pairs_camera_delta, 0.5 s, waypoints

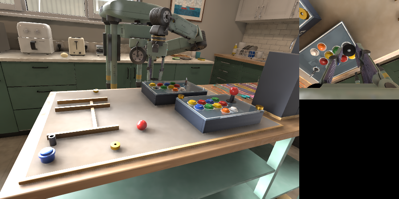R 25 -111 751, -8 93 37, -98 -14 13, 36. Base. Camera 305, 8 -92 -38

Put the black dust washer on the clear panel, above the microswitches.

position x=+123 y=-24 z=+62 rotation rx=-2.5 ry=+32.8 rz=+13.3 grip=-9 | base forward=+0 left=+0 turn_left=+0.0
